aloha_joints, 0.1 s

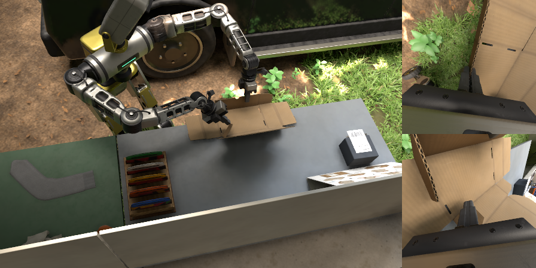R joints 87 -5 -93 68 61 -52 121, 556 183 839, 52 45 -73, 42 62 67, 0. L joints 107 60 -115 84 103 -66 -104, 530 356 826, 24 -15 -96, 80 -54 28, 3. Torso joints 271. Base. Camera 993 -538 2146, -32 39 -87, 72 70 5
[1.873, 1.053, -2.000, 1.466, 1.797, -1.147, -1.810, 0.02, 1.519, -0.082, -1.615, 1.185, 1.061, -0.903, 2.111, 0.00, 0.271, 0.000, 0.000, 0.000]

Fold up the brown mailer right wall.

[1.873, 1.050, -1.998, 1.459, 1.807, -1.157, -1.821, 0.00, 1.560, -0.011, -1.588, 1.334, 1.141, -0.940, 2.118, 0.00, 0.268, 0.000, 0.000, 0.000]
